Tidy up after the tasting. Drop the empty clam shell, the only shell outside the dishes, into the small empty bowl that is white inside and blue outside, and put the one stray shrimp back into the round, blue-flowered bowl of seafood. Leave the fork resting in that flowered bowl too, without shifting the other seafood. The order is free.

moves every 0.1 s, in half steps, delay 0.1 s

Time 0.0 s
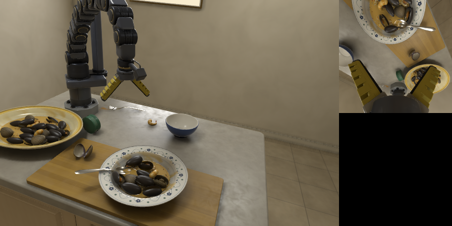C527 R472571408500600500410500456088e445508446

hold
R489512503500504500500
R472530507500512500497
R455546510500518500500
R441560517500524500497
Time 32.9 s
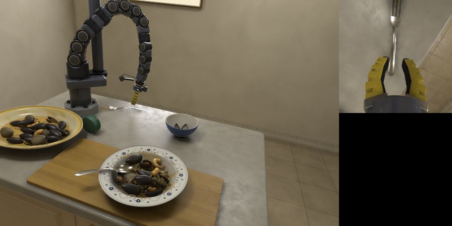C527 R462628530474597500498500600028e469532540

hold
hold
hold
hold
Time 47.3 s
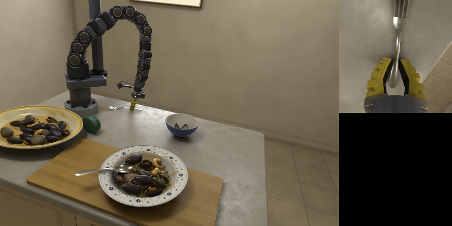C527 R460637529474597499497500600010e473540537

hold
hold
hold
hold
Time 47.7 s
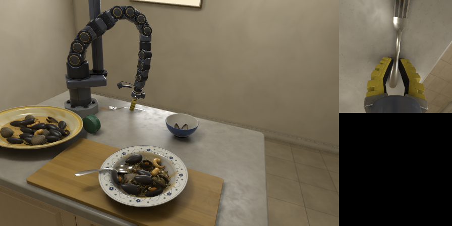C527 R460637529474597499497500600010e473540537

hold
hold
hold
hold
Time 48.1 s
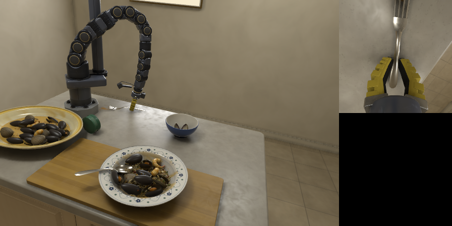C527 R460637529474597499497500600010e473540537

hold
hold
R503496500
R513474498500498500500
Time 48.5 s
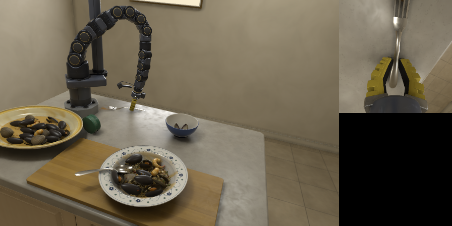C527 R460637529474597499497500600010e473540537

R521450495500494500500
R531434487500492500500
R537430480500490500500
R534442469500482500500
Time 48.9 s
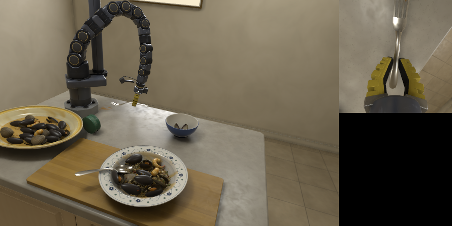C527 R467623526475597498491500600009e468529539

R529454462500474500500
R526468456500468500500
R526478451501464501500
R526484445503462500500
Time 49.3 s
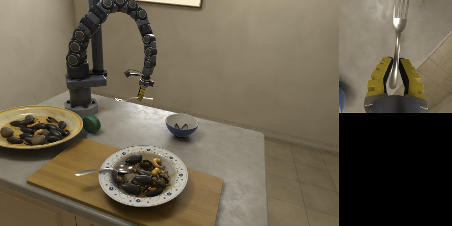C527 R472616518475597493472500596009e468524534

R526486442501462499500
R524486441500462500500
R524488441500462500500
R524488441501462499500
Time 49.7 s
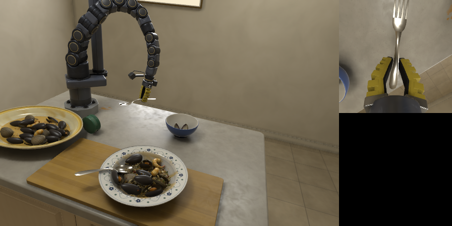C527 R478613503478597487442498582009e470522526

R524488441501464499500
R523490440501464499500
R520490440501462499500
R517492440500462500500
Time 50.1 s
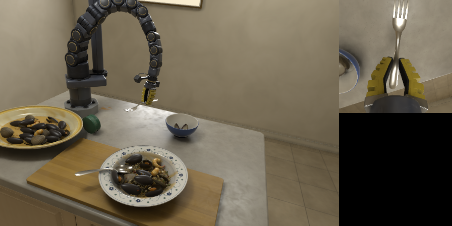C527 R482610492483597483424498565009e471520515

R517492440500464500500
R516494438501464499500
R514494437500462497500
R513494436499462499500
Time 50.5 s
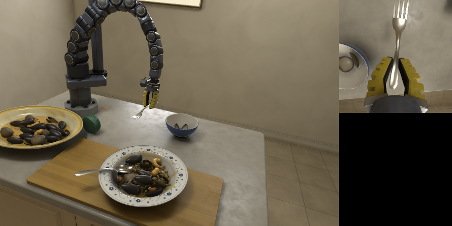C527 R486609476490597479407499538009e471519504

R511496437500462500500
R510498436501462499500
R507498436501462499500
R506500435500464500500
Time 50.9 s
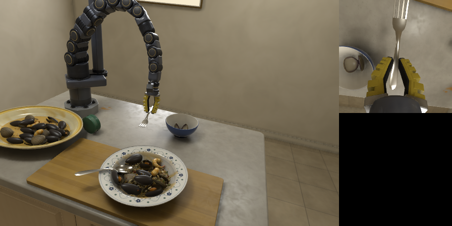C527 R488608462497598478400499510009e470518491

R503502435500464500500
R503502435500462500500
R503500435500462500500
R503500435501462499500
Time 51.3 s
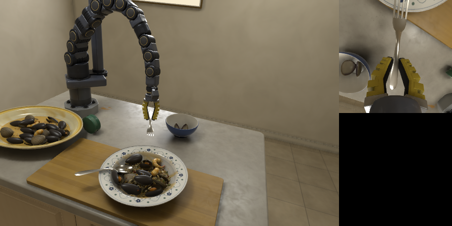C527 R489608449502598478401499485009e466519476

R503500435501464499500
R501502436500464500500
R503504435500462500500
R507506430500468500500
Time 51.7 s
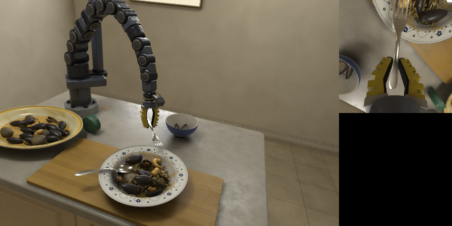C527 R489609435508598481409499458009e461522462

R507510430500476500500
R510514436499486499500
R508514450500494500500
R506506473
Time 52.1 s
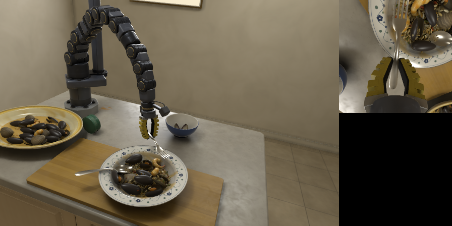C527 R491611419511598483417500444009e460529452

R502502491
hold
R500500500
hold
